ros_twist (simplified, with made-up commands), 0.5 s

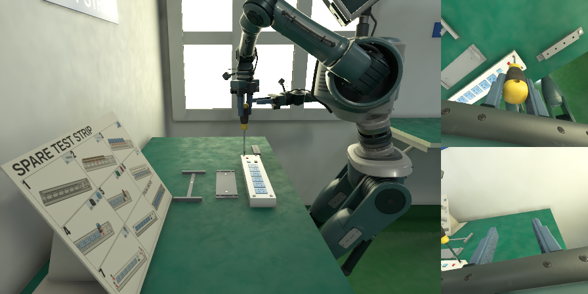R 397 -295 205, 90 44 -6, 44 -90 -2, 58. L 400 -7 204, -1 -1 -100, -56 -83 1, 32. Base. Camera 208 1062 402, 25 -92 -30, -97 -26 0

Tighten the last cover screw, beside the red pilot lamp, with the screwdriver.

right_twist: {linear: {x: 0.000, y: 0.000, z: 0.000}, angular: {x: 0.00, y: 0.00, z: 0.00}}
right_gripper: {position: 0.058}
left_twist: {linear: {x: -0.002, y: 0.000, z: 0.000}, angular: {x: -0.01, y: 0.00, z: -2.01}}
left_gripper: {position: 0.000}
cmd_vel: {linear: {x: 0.000, y: 0.000}, angular: {z: 0.000}}
